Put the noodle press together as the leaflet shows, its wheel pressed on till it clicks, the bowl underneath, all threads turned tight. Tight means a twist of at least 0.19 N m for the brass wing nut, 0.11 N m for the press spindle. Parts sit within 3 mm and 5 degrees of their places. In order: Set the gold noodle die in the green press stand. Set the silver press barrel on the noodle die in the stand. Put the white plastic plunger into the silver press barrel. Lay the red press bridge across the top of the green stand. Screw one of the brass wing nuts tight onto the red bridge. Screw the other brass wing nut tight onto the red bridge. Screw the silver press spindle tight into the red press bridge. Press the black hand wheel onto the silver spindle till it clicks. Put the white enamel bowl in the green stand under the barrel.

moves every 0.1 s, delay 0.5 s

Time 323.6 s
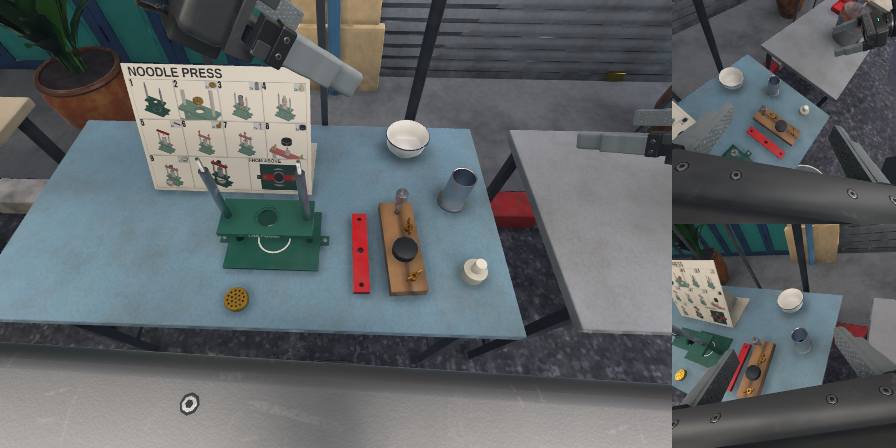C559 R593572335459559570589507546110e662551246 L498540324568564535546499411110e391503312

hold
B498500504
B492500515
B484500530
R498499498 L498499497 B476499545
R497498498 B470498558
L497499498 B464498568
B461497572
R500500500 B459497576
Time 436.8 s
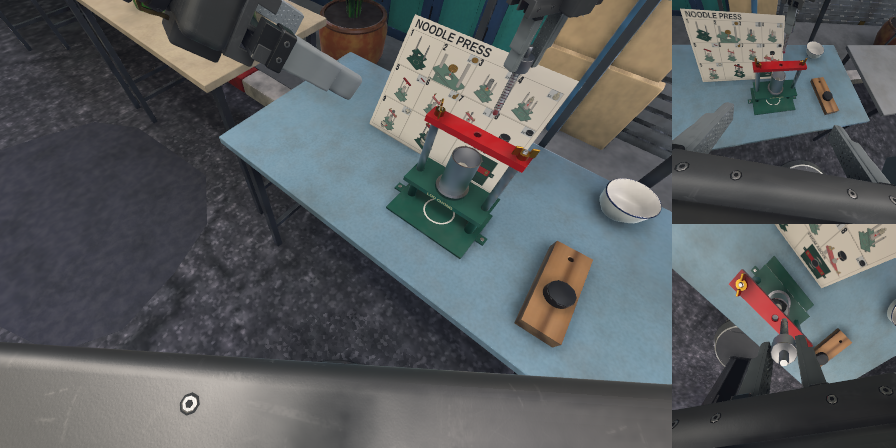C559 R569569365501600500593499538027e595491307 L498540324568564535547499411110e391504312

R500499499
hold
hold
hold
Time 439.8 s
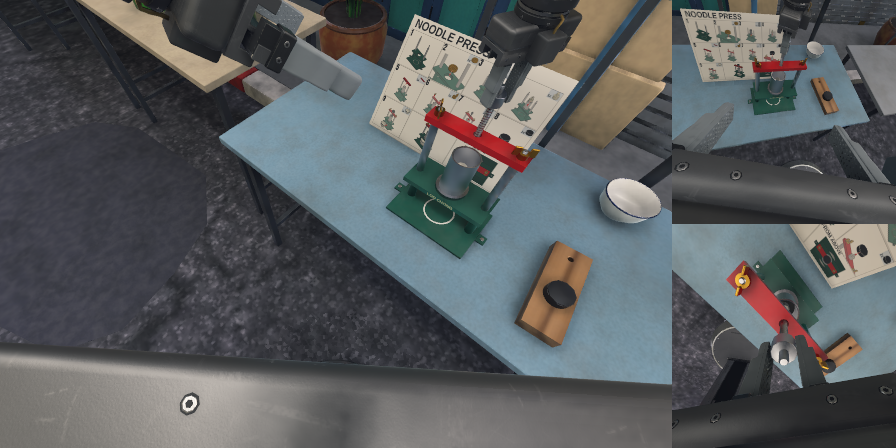C559 R566583363500600500596500527027e599499311 L498541324568564535546499411110e391504312

R501501499500566499500e500501500
R501501499500565499500e498498499
R502501499500566499500e500500500
R502501499500566499500e500499499
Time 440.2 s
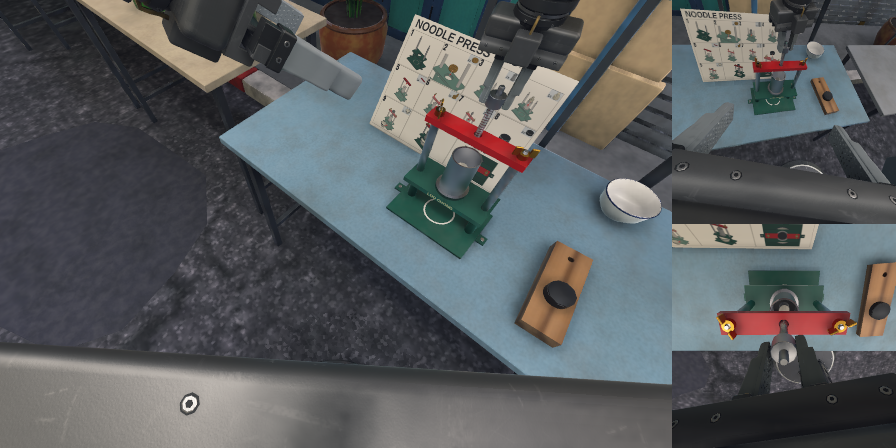C559 R566583363500600500583500444027e601501312 L498541324568564535546499411110e391504312

R502501499500566499500e501500499
R502501499500566499500e501501500
R502501498500567499500e500500500
R502501498500566499500
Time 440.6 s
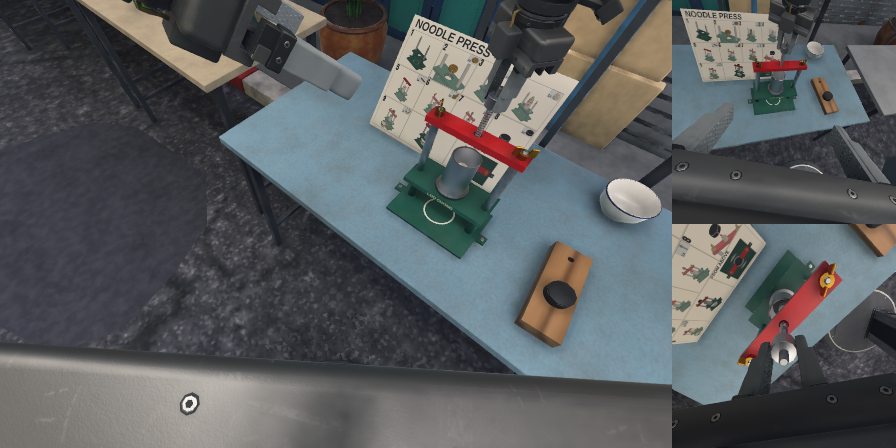C559 R566584363500600500513500401027e601501312 L498541324568564535546498411110e391504312

R502501498500566499500e500500500
R501501498500562499510
R501501498500542499500e499500500
hold
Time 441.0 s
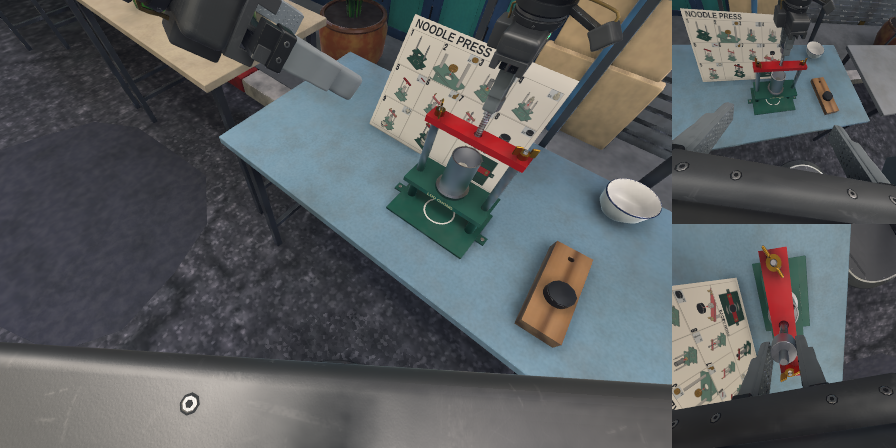C559 R566584363500600500433500426027e601502312 L498541324568564535546498411110e391504312

R501500498500504500500
R500499499500496500500
R500500500500476500500
R499500500500453500500
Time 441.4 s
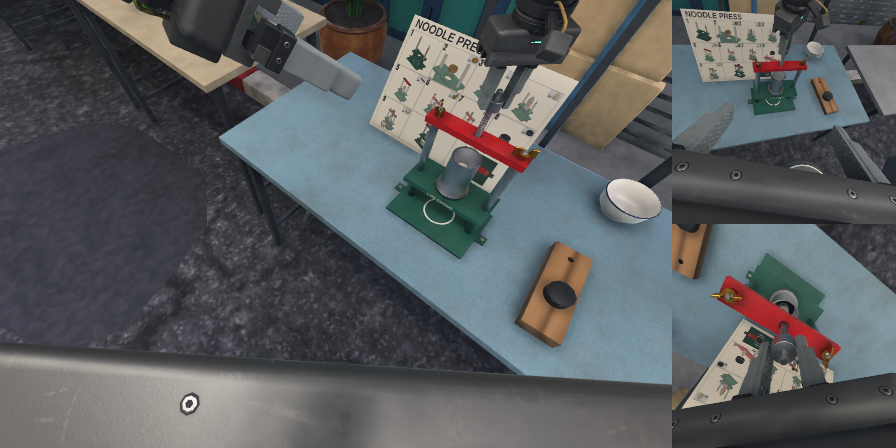C559 R566585363500600500400500501027e601503313 L498541324568564535546498411110e391504312

R499500500500437500500e492488496
R500499500500433500500
R500499500500433500500e494491497
R500499500500433500500
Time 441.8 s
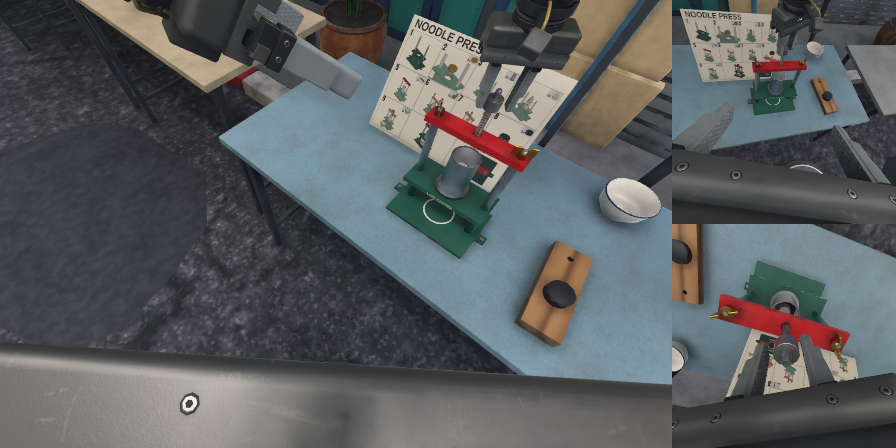C559 R566585363500600500401500517037e602503313 L498540324568564535547499411110e391504312

R500500500500433500500e500501501
R501500500500433500500
R500500500500433500500e501503502
R500500500500433500500
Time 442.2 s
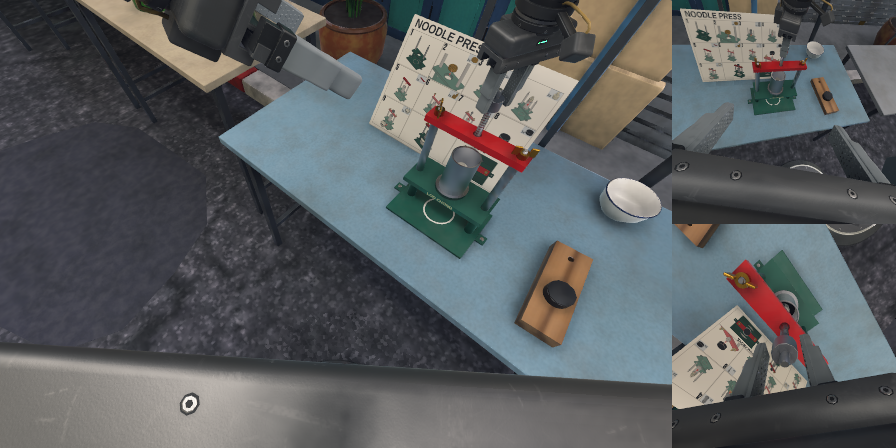C559 R566585363500600500420500440037e599498311 L498540324568564535547499411110e391503312

R500500499500433500500e500501501
R500500500500433500500e500500500
R500500500500434500500e501502501
R500500500500434500500
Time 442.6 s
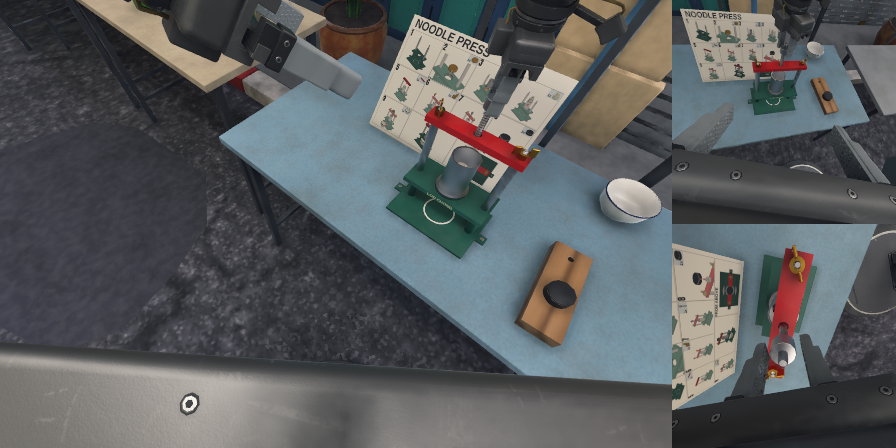C559 R566585363500600500494500400037e599498311 L498540324568564535546499411110e391503312

R500500500500433500500e500500500
R500499500500433500500
R500500500500433500500e501502501
R500500500500433500500e501502501
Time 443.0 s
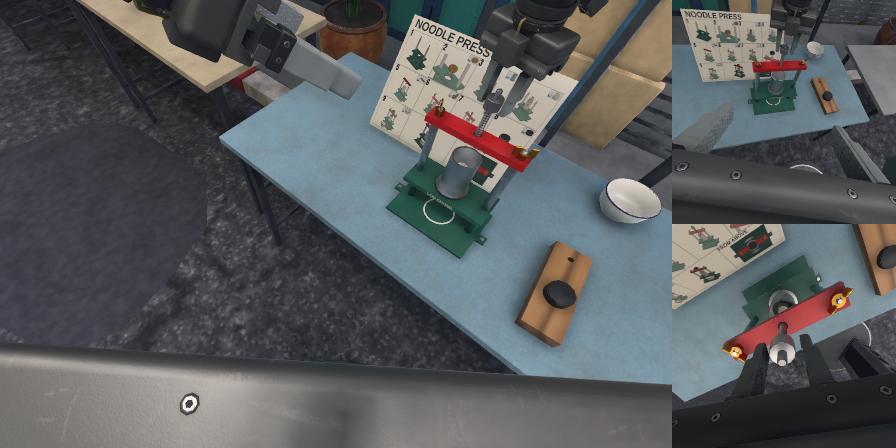C559 R566585363500600500565500424037e599498311 L498540324568564535546499411110e391504312

R500500499500433500500
R500500500500437500463e500499499
R500500500500457500500
R500500500500480500500
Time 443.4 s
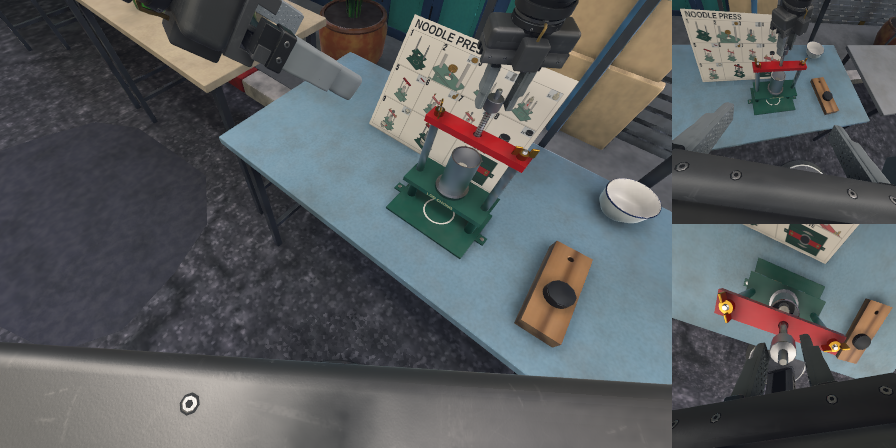C559 R566585363500600500599500511037e598498311 L498541324568564535546499411110e391504312

hold
hold
hold
hold
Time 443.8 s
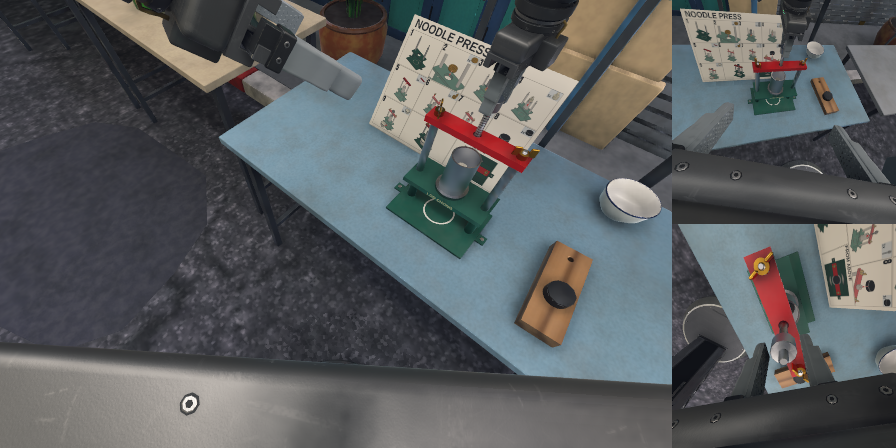C559 R566585363500600500559500581037e599498311 L498541324568564535546499411110e391504312

hold
R500500499500524500500
R500500499500548500500
R500501499500565500500
R500501499500566500500
R500501500500567500500e502505502
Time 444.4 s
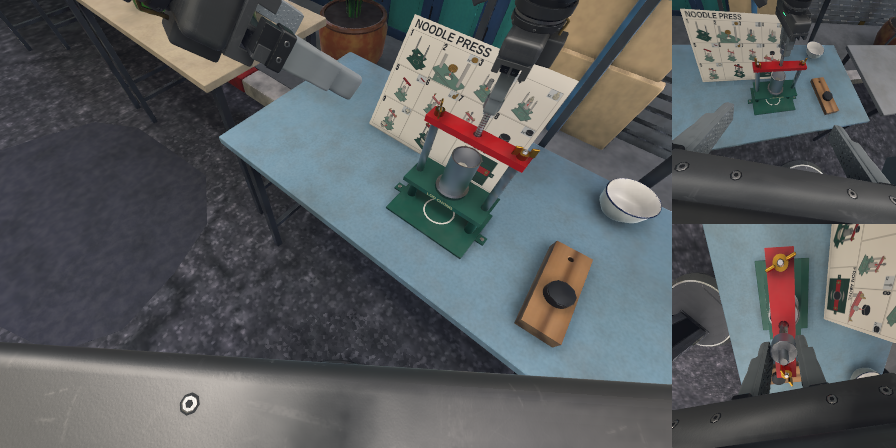C559 R566585363500600500551500586027e599498311 L498540324568564535547499411110e391504312

R501501500500567500500
R501501500500567500500e499498499
R501501500500567500500
R501501500501567500500e499497499
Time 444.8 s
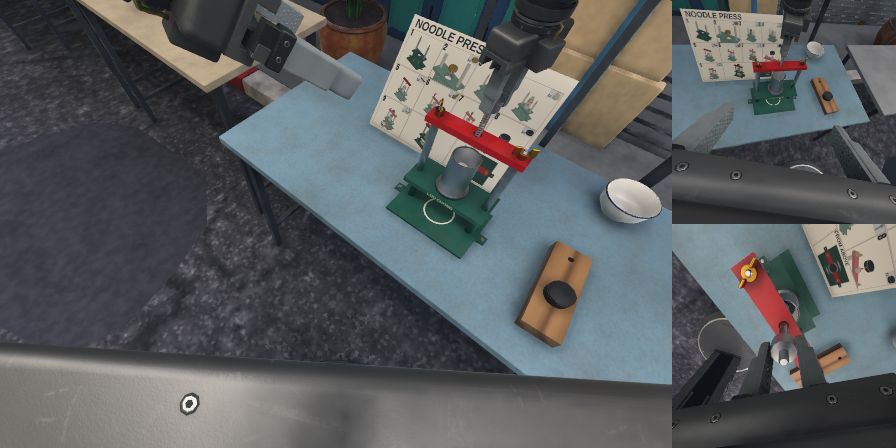C559 R566585363500600500595500532027e601502313 L498540324568564535546499411110e391504312

R501501500501567500500
R502501499500566499500e499498499
R502501499500566499500e501501500
R502501499500567499500e499497499
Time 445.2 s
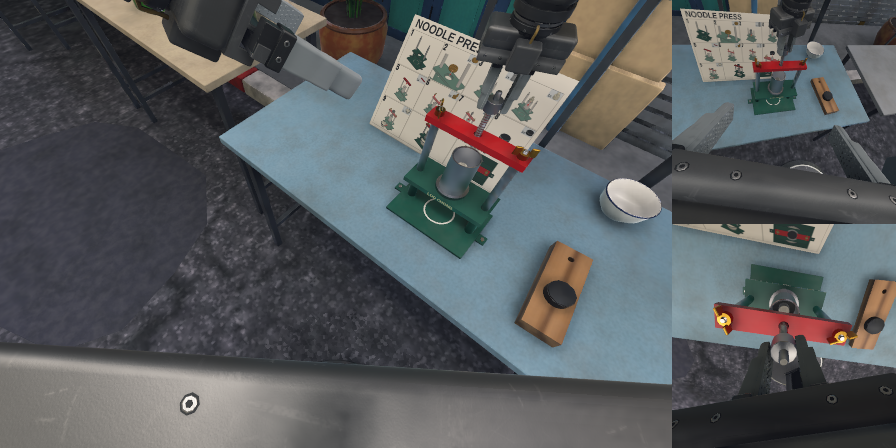C559 R566586363500600500591500458027e601503313 L498540324568564535547499411110e391503312

R502501499500567499500e500500500
R502501499500566499500e499498499
R502501498500566499500e500500500
R502501498500567499500e500500500
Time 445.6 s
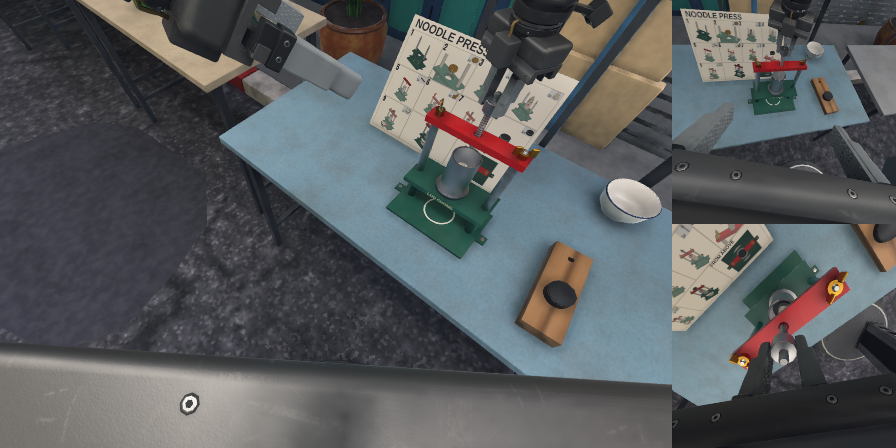C559 R566586363500600500527500404027e602503313 L498540324568564535546498411110e391503312

R502501498500567499500e500501500
R502501498500567499500
R501500498500562499510
R501500497500542499500e502505502
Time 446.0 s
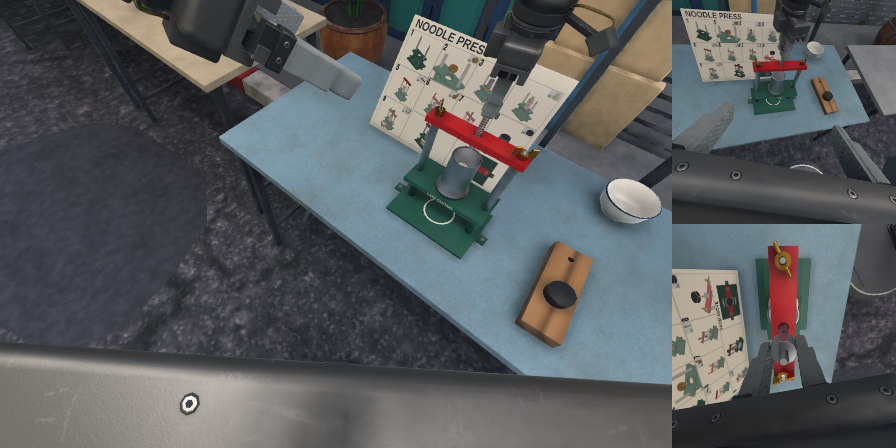C559 R566587363500600500444500417027e602503313 L498541324568564535546498411110e391504312

R501500497500520499500
R500500499
R499500500500496500500
R500500501499475500500
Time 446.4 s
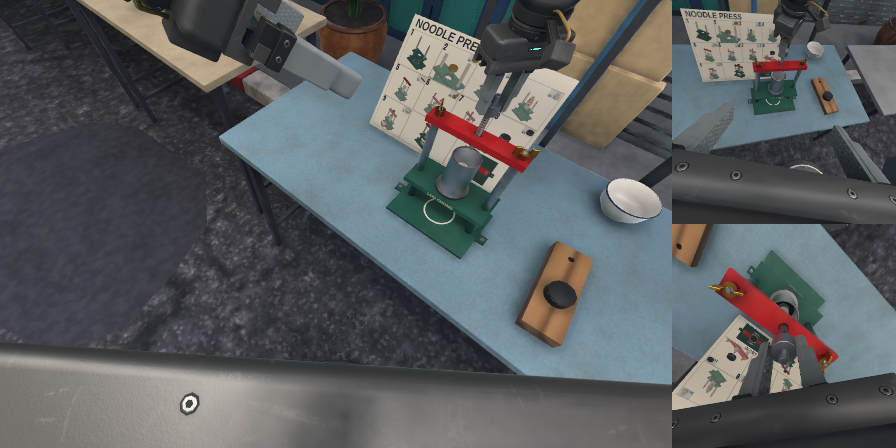C559 R566587363500600500401500490027e602504313 L498540324568564535546498411110e391503312

R500500500499453500500
R500500500500438500500e494488496
R499499499500434500500
R500499500500433500500
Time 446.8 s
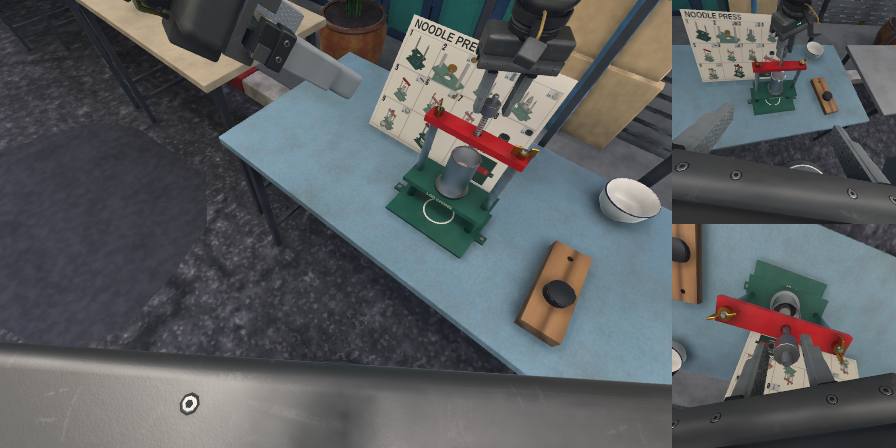C559 R566587363501600500401501517037e602506314 L498540324568564535547499411110e391504312

R500499500500433500500
R500500500500433500500
R500500500500433500500e500499500
R500500499499433500500
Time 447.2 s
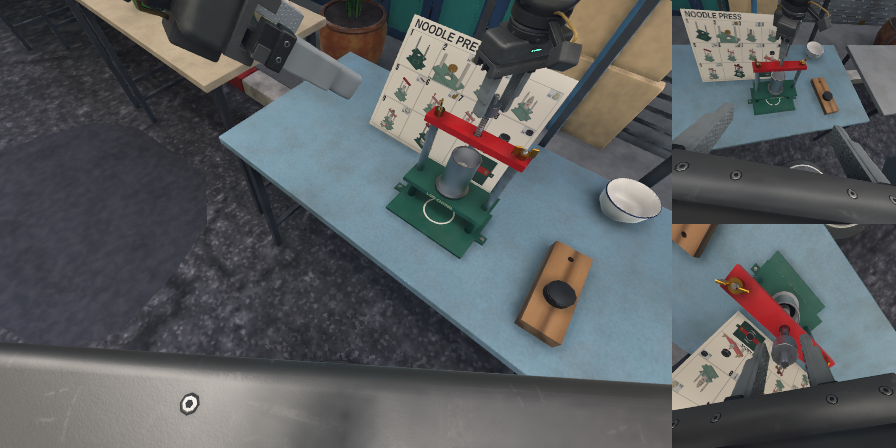C559 R566588363500600500409500458037e601504313 L498540324568564535546499411110e391504312

R500500500499434500500e502503501
R500500500500433500500
R500500500500433500500e501501500
R500500500500433500500
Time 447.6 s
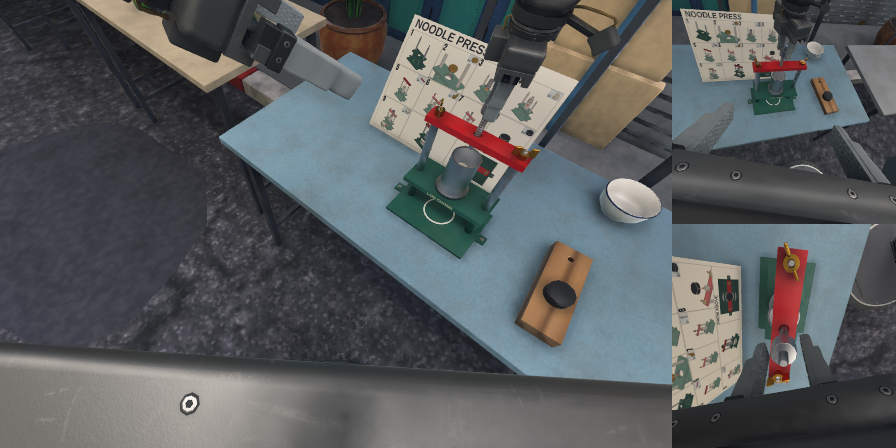C559 R566588363501600500485500401037e599500312 L498541324568564535546499411110e391504312

R500500499500434500500e501501500
R500499500500433500500
R500499500500434500500e502504501
R501499500500433500500
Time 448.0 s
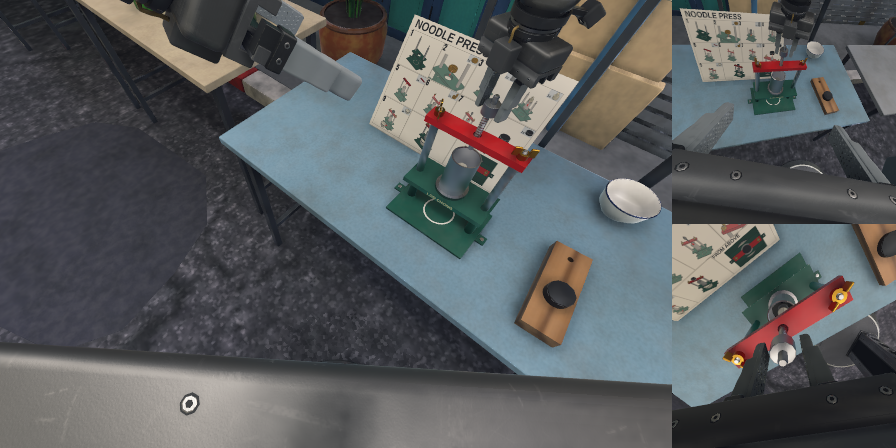C559 R566588363500600500566500424037e599500312 L498541324568564535546499411110e391504312

R500500500499434500500e502503501
R500500500499432500500
R500500500500437500463e501502501
R500500500500457500500
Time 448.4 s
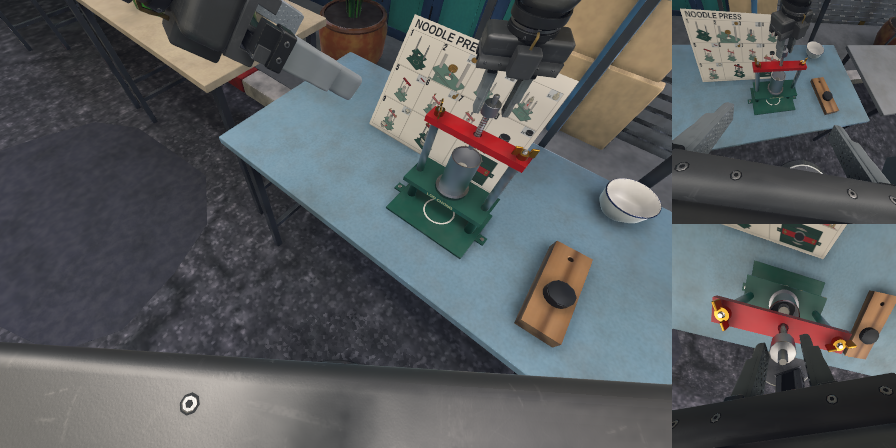C559 R566588363500600500600500490037e599500312 L498541324568564535547499411110e391504312

R500500500500480500500
hold
hold
hold
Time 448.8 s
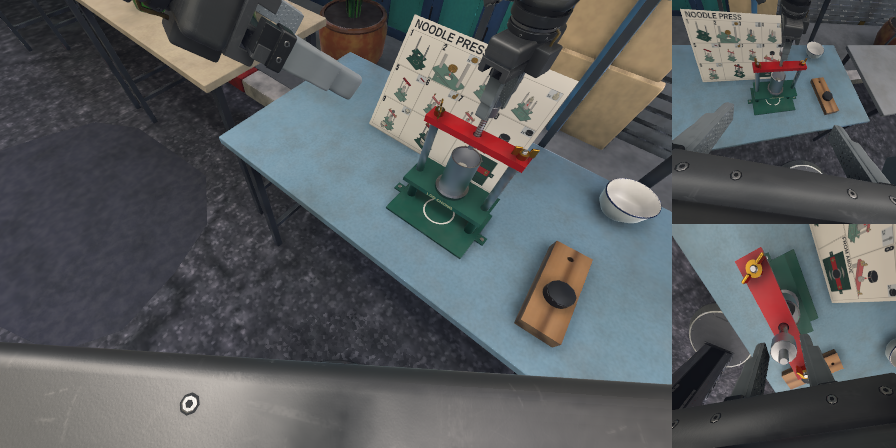C559 R566588363501600500572500570037e599500312 L498541324568564535547499411110e391504312

hold
hold
R500501499500524500500
R500501499500548500500
R500501499500565500500
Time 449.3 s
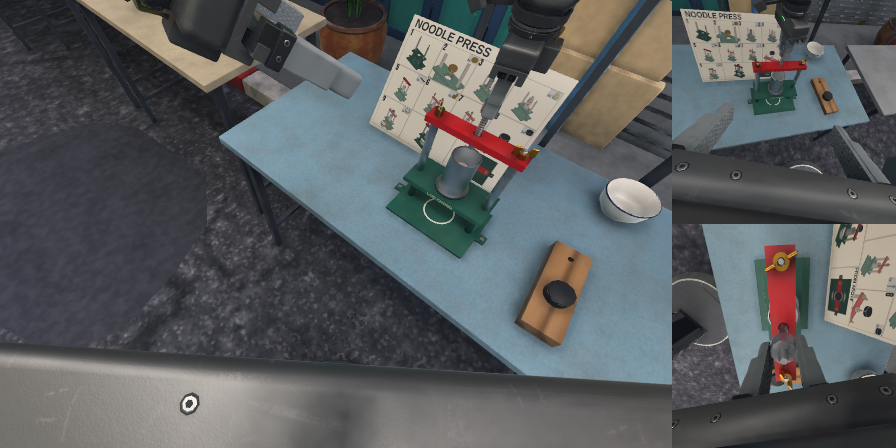C559 R566587363501600500550500586027e599500312 L498540324568564535547499411110e391504312

R500502500500567500500e505510504
R500501500501567500500e503505502
R500501500501567500500e501500500
R501501500501567500500e501501500
R501501500500567500500e501502500
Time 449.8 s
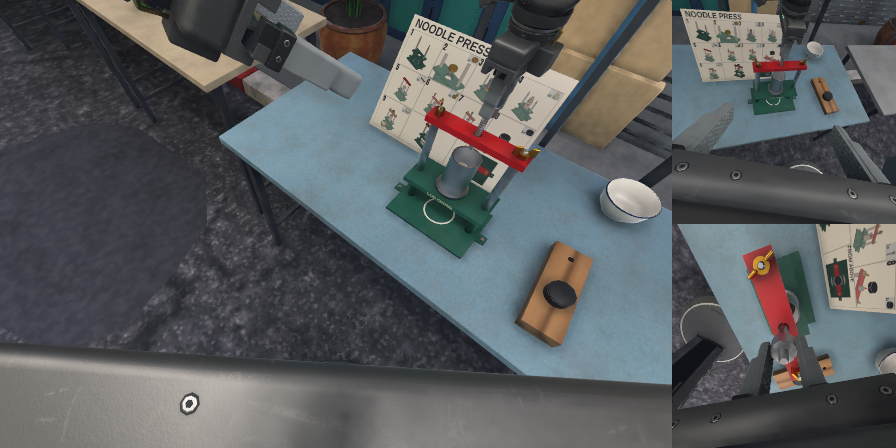C559 R566587363501600500579500562027e600502313 L498540324568564535546499411110e391503312

R501501500500567500500e500501500
R502501500501567499500e500501501
R502501500500567499500e500499500
R502501499500568499500
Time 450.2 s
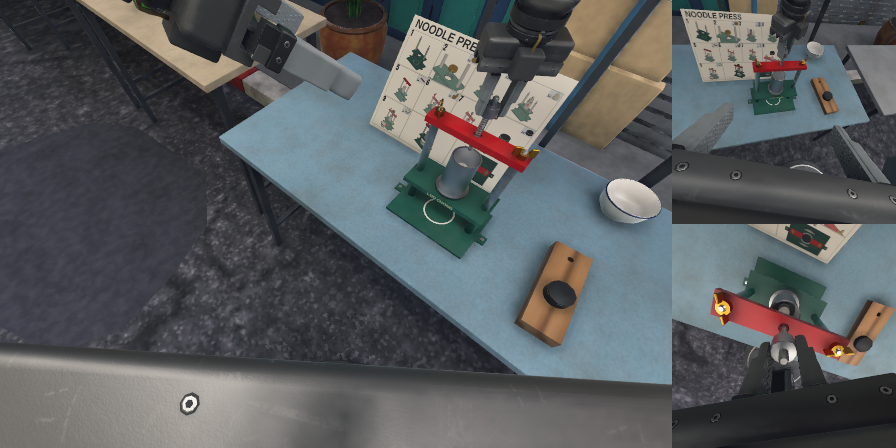C559 R566588363500600500598500479027e602504314 L498541324568564535546499411110e391504312

R502501499500567499500e500499499
R502501499500567499500
R502501499500567499500e498497499
R502501498500567499500e500500500
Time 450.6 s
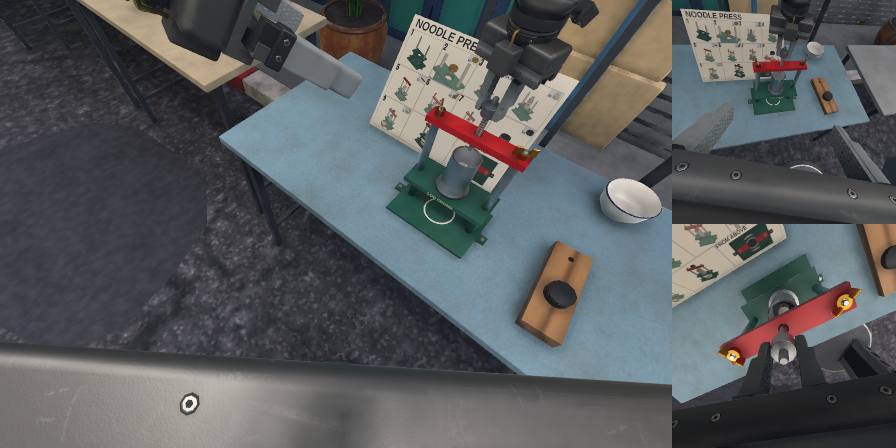C559 R566589363500600500547500412027e602505314 L498540324568564535547499411110e392504312

R502501498500567499500e499497499
R502501498500567499500e501501500
R502501498500566499500
R502501497500563499510e501502500
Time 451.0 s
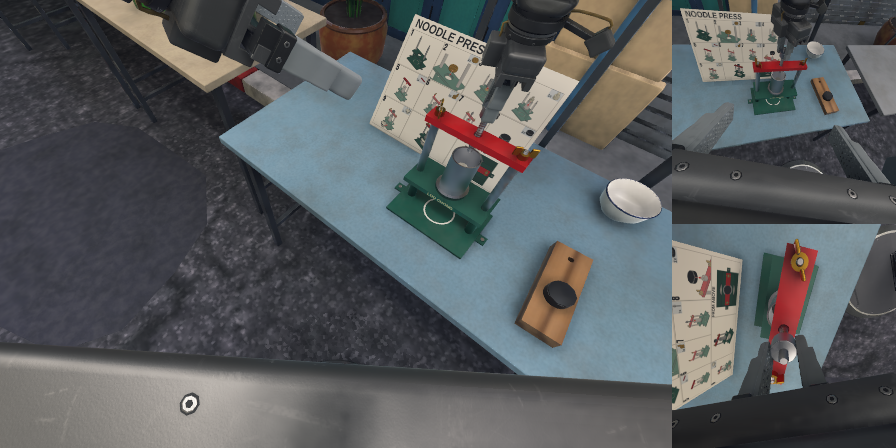C559 R566589363500600500463500407027e602505314 L498541324568564535546498411110e391504312

R501501497500543499500
hold
R500499499500504500500
R500500501500496500500
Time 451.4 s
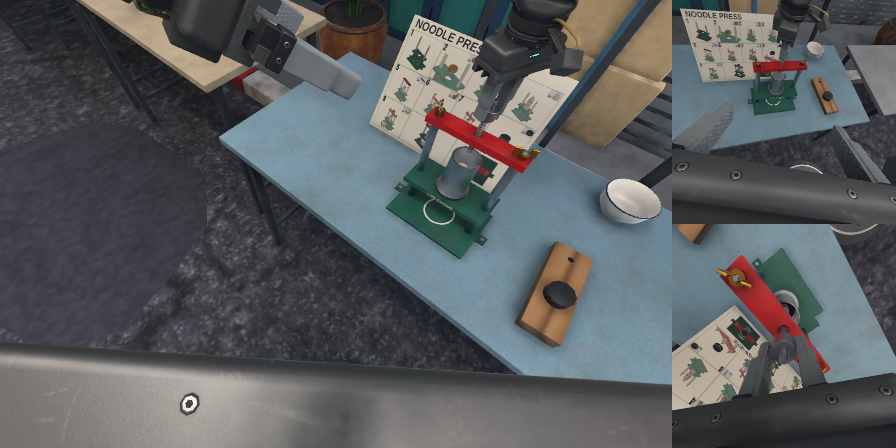C559 R566590363500600500405500469027e602505314 L498541324568564535546498411110e391504312

R500500501500476500500e497493498
R500500500500453500500
R500499499500438500500
R500500499500434500500
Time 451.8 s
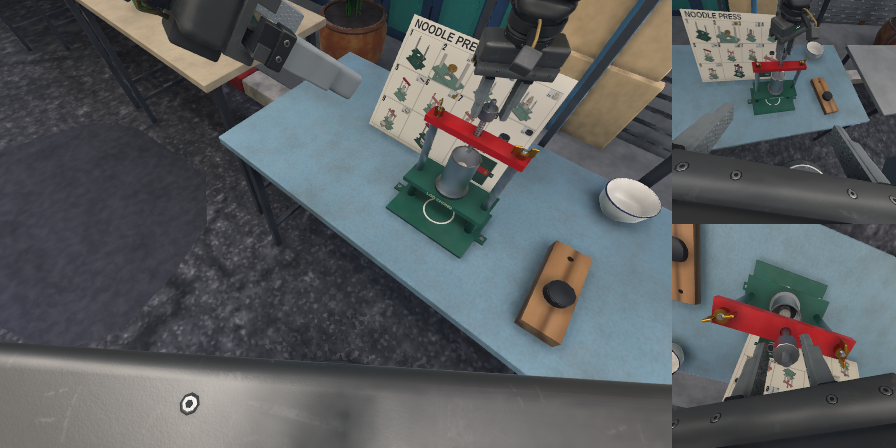C559 R566590363501600500401501517037e602506315 L498540324568564535547499411110e391504312

R500500500500433500500
R500500500499433500500e496496499
R500500500499434500500e499500500
R500500500500434500500
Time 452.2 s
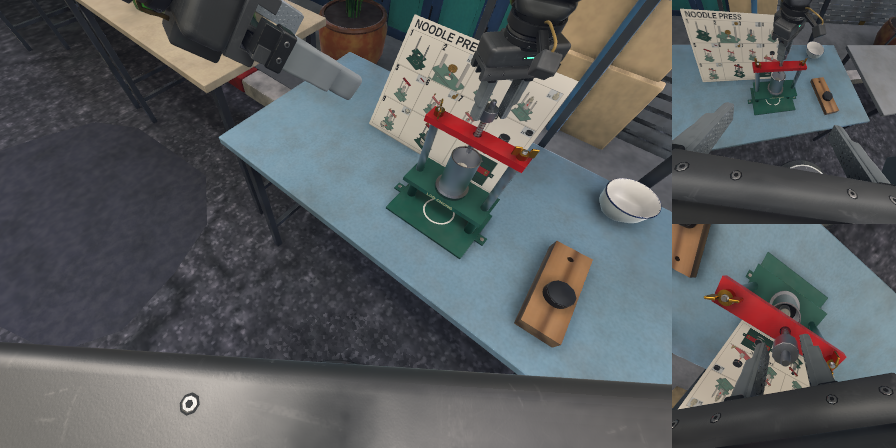C559 R566590363500600500402500479037e601504314 L498541324568564535546499411110e391504312

R500500500500433500500e501500500
R500499500500433500500
R500500500500433500500e500501501
R500500500500433500500
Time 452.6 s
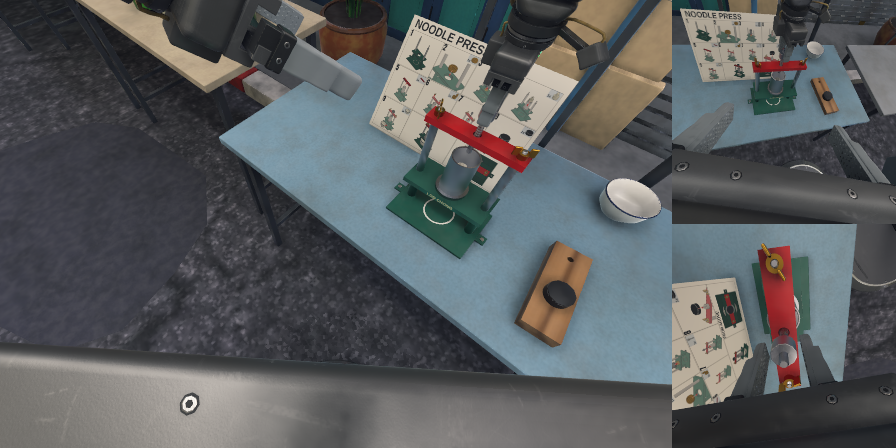C559 R566590363500600500453500412037e600502313 L498541324568564535546499411110e391504312

R500500500500433500500e501502500
R500499500500433500500
R500500500500434500500e502503501
R500500499500433500500
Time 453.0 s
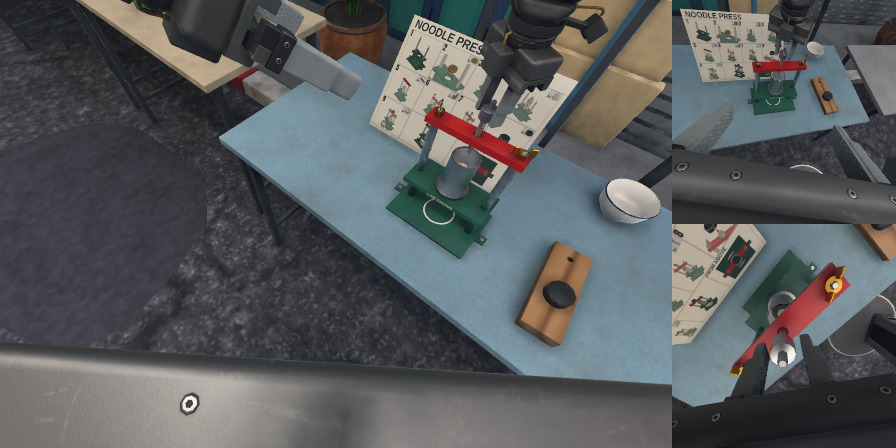C559 R566590363500600500537500407037e600502313 L498541324568564535546499411110e391504312

R500500500500433500500e502502501
R500500500500434500500
R500500500500434500500e500502501
R500500499499438500463
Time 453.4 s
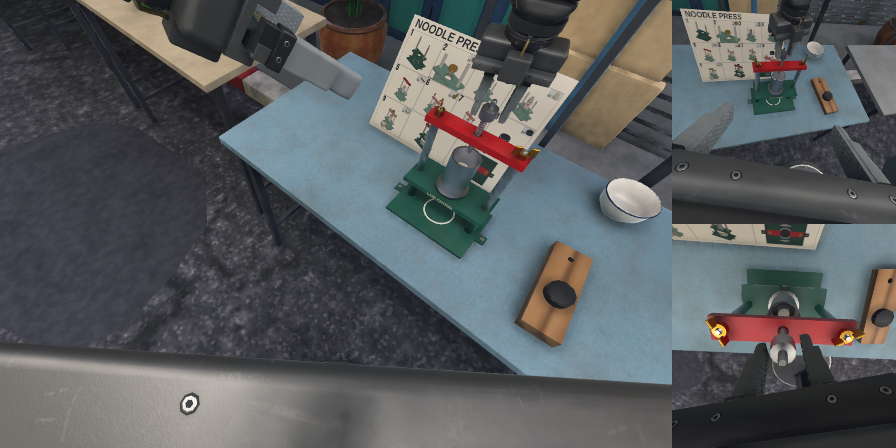C559 R566590363500600500598500478037e600501313 L498540324568564535547499411110e391504312

R500499500500457500500
R500499500500480500500
hold
hold
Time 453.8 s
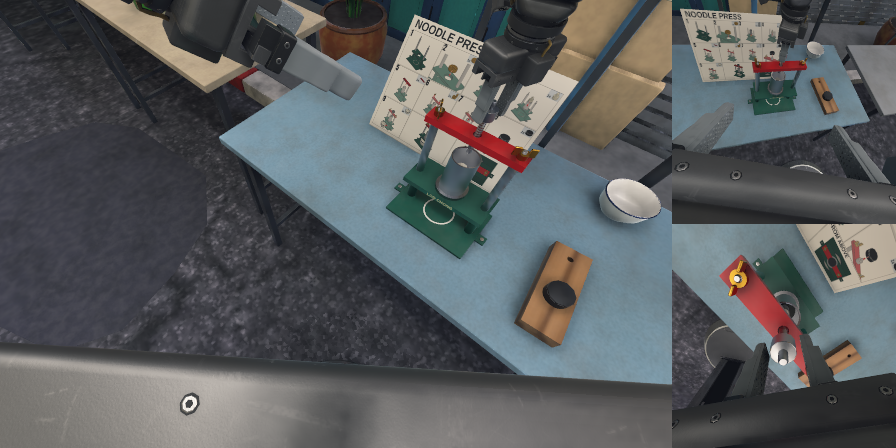C559 R566590363500600500586500552037e600502313 L498541324568564535546499411110e391504312

hold
R500500499500524500500
R500501499500548500500
R500501500500565500500
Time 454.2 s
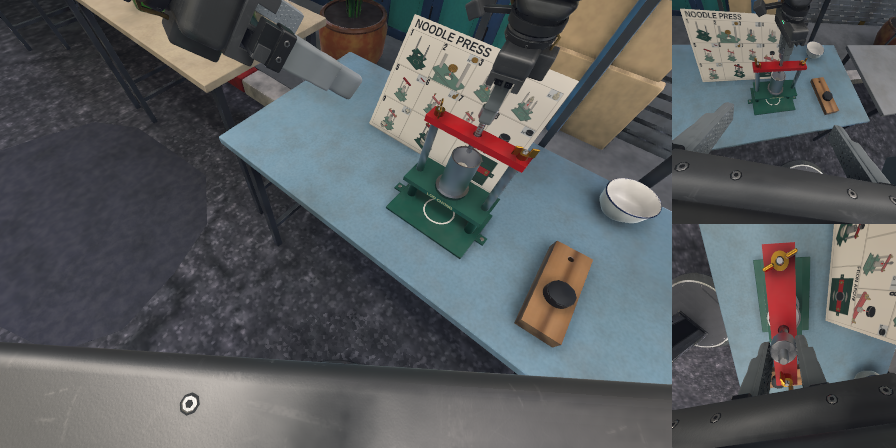C559 R566590363500600500551500586027e599501312 L498540324568564535547499411110e391504312

R500501500500566500500
R500501500501566500500e505509503
R500501500501567500500e502503501
R501501500500567500500
R501501500500566500500e500500500
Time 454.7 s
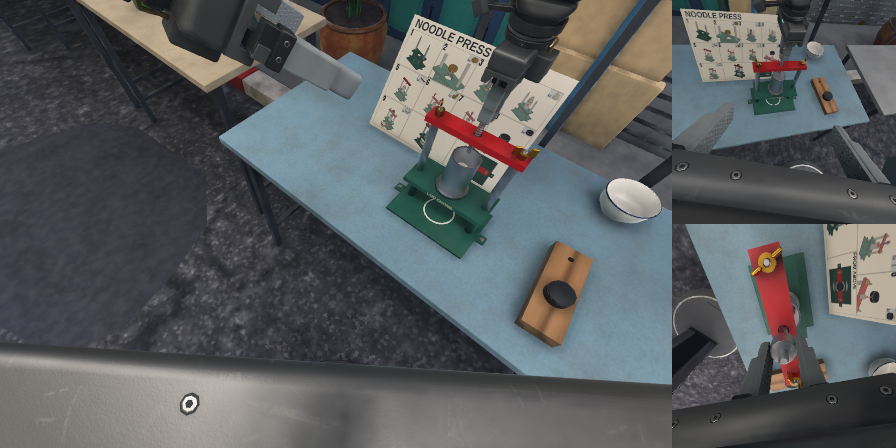C559 R566590363500600500572500569027e600502313 L498540324568564535546499411110e391504312

R501501500501566499500
R502501500500566499500e498498500
R502501500500566499500e500500500
R502501500500566499500e499497499
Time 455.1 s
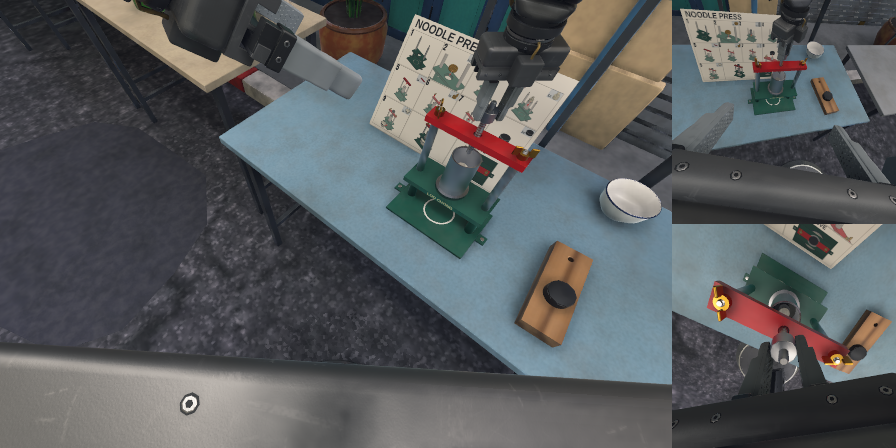C559 R566591362500600500599500490027e602506314 L498540324568564535547499411110e391504312

R502501499500567499500e500500500
R503501499500567499500e500501500
R503501499500567499500e499500500
R503501498500566499500
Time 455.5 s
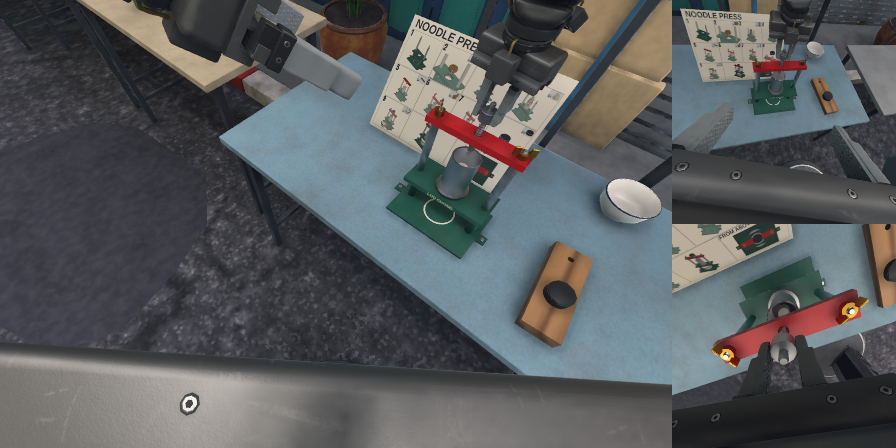C559 R566591363500600500557500418027e603507315 L498541324568564535546499411110e391504312

R502501498500567499500e499499500
R502501498500567499500
R502501497500567499500e501502501
R502501497500563499510e500500500
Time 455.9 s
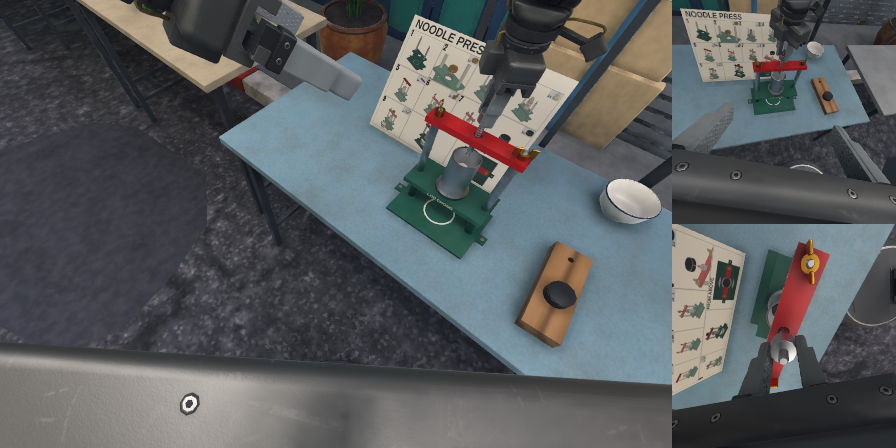C559 R566592363500600500464500407027e603507315 L498541324568564535546498411110e391504312

R501500497500542499500
R501500497500520499500
R500499498500504500500
R500500500500496500500
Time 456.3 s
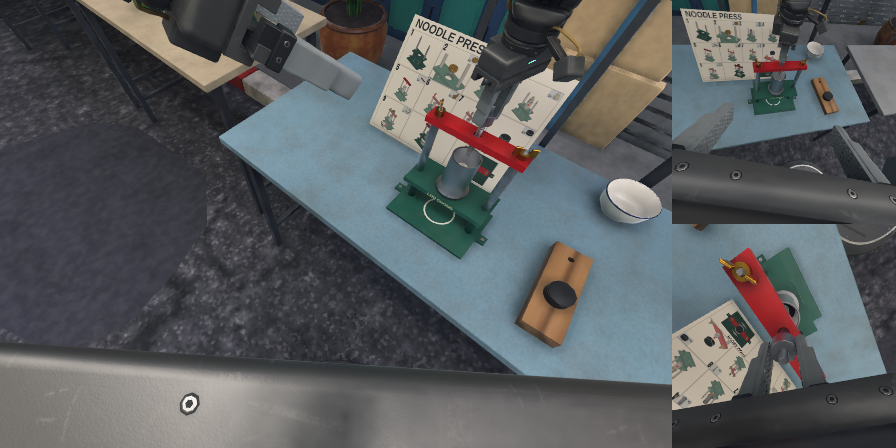C559 R566592363500600500410500457027e603508315 L498541324568564535547498411110e391504312

R500501501500475500500
R500500500500453500500e495490497
R500500499499438500500
R500499499499434500500
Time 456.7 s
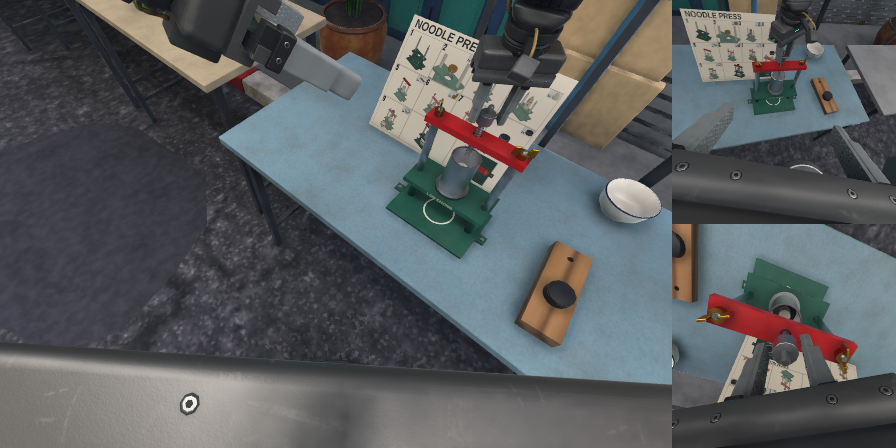C559 R566592363500600500401500515037e603508315 L498541324568564535546499411110e391504312

R500500500500433500500
R500499501500433500500
R500500500500433500500e500500500
R500500500500434500500
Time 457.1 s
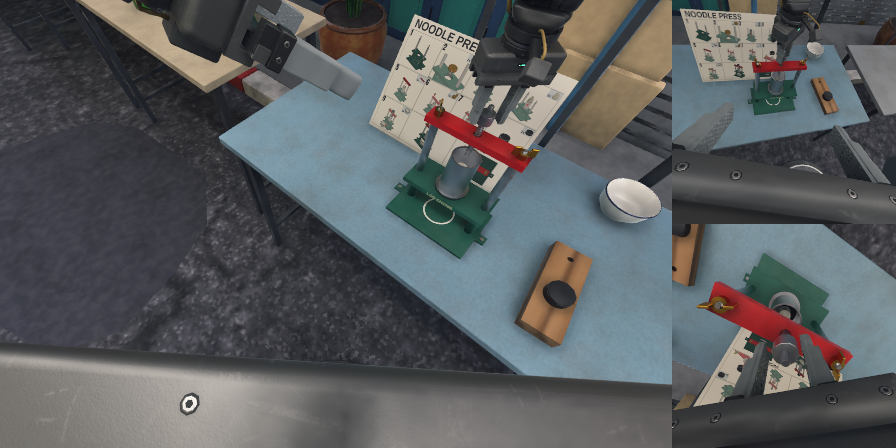C559 R566593363500600500401500488037e602507315 L498541324568564535547499411110e391504312

R500500500500433500500e503504501
R500500500500434500500
R500500500500434500500e501501500
R500500500500433500500
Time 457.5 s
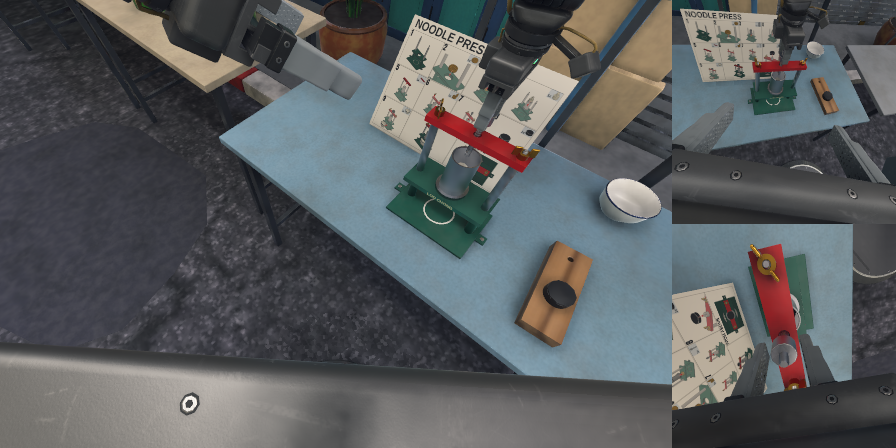C559 R566592363501600500455500411037e600503313 L498540324568564535547499411110e391504312

R500500500500433500500e501503501
R500499499500433500500
R500500500500434500500e502503501
R500499500500434500500
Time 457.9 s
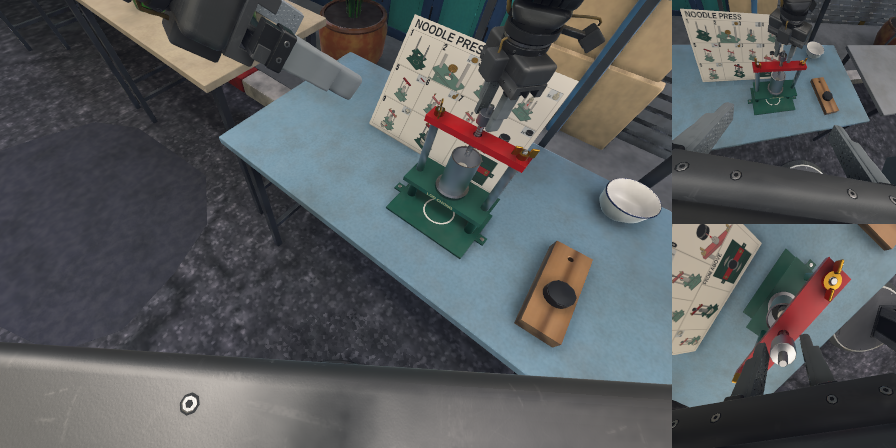C559 R566593363500600500538500408037e600503314 L498540324568564535546499411110e391504312

R500500500499433500500e501503502
R500500500500433500500
R500500500500433500500e501503501
R500500500500438500463
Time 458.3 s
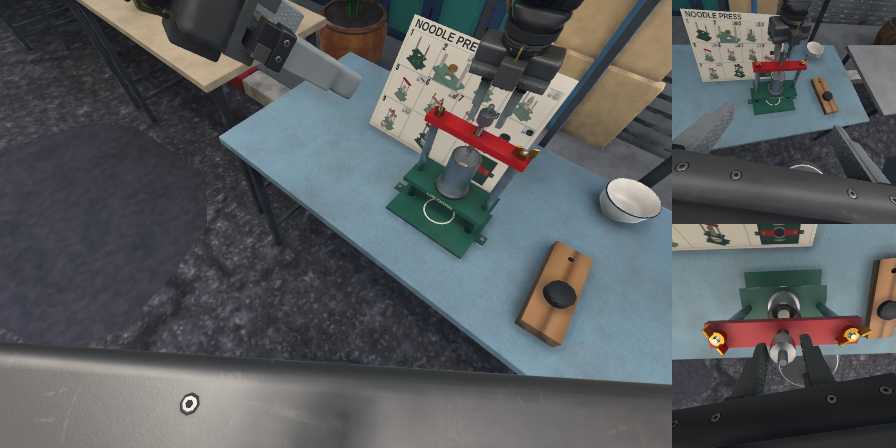C559 R566592363500600500592500460037e601503314 L498540324568564535546499411110e391503312

R500500499500458500500
R500500499500480500500
hold
R500500499
